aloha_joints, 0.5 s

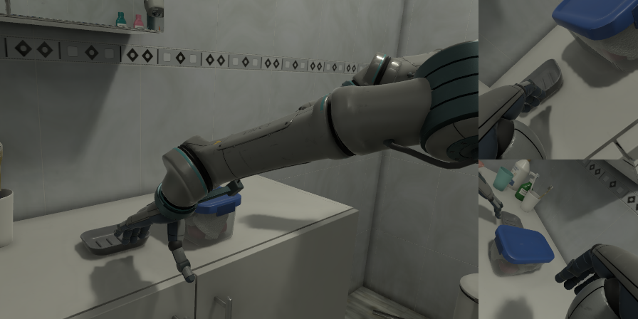R joints 127 24 74 105 -82 -58 75, 522 107 994, 18 11 -98, 82 53 21, 70, tips 15 5 122, 21 90 123, 4 90 123, -13 91 120, -28 91 104. L joints 151 60 4 86 -38 -35 -10, 583 465 828, 0 0 -100, -99 14 0, 93, tips 15 35 109, 21 -129 101, 4 -129 106, -12 -128 104, -31 -121 81. Torso joints 675. Camera 107 865 1167, 60 -76 -24, -77 -63 6
[2.635, 1.042, 0.062, 1.495, -0.661, -0.609, -0.176, 1.00, 0.015, 0.035, 0.109, 0.021, -0.129, 0.101, 0.004, -0.129, 0.106, -0.012, -0.128, 0.104, -0.031, -0.121, 0.081, 2.222, 0.414, 1.290, 1.832, -1.438, -1.018, 1.303, 0.75, 0.015, 0.005, 0.122, 0.021, 0.090, 0.123, 0.004, 0.090, 0.123, -0.013, 0.091, 0.120, -0.028, 0.091, 0.104, 0.675]

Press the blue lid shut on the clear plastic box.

[2.341, 0.988, 0.272, 1.328, -0.583, -0.583, -0.242, 1.00, 0.015, 0.038, 0.105, 0.021, -0.130, 0.099, 0.004, -0.132, 0.103, -0.012, -0.133, 0.100, -0.032, -0.124, 0.077, 2.221, 0.414, 1.289, 1.833, -1.441, -1.017, 1.305, 0.75, 0.015, 0.005, 0.123, 0.021, 0.090, 0.123, 0.004, 0.090, 0.123, -0.013, 0.091, 0.120, -0.028, 0.091, 0.103, 0.676]
